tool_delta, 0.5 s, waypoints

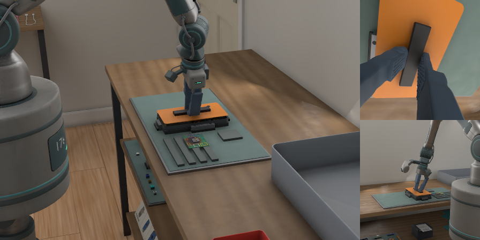R 7 648 1638, -6 97 25, -24 -26 93, 21. Base. Camera 706, -1 39 92, 100 4 0

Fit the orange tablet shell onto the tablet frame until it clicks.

R500500506500500500490 B500500500
